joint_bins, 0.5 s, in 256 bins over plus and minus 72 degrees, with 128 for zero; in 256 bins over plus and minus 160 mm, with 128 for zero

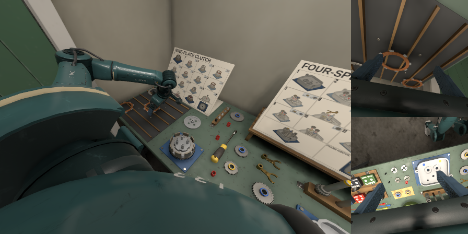R joints 118 -11 66 120 51 99 61, 191 -453 352, 0 0 -100, 0 100 0, 110. L joints 94 77 -111 111 -112 92 -42, 367 468 72, -9 41 -91, -98 -20 0, 107. Torso joints 419. Base. Head 44 46. Camera 87 56 503, 50 48 -72, 69 -72 0

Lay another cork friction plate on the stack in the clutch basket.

128 128 128 128 128 128 128 255 123 134 128 108 122 108 91 248 128 128 128 128 128 128
